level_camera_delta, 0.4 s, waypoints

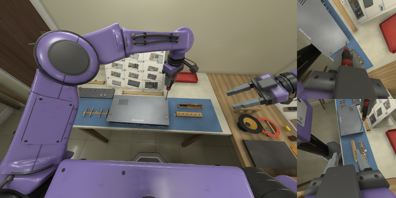R 344 331 227, -70 71 5, 7 0 100, 55. L 114 385 374, 1 100 0, 77 -1 63, 30. Base. Head 2 55. Camera 590, 0 82 57, 100 0 0

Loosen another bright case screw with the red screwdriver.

R500500500 L500501500500463500470 B500500500
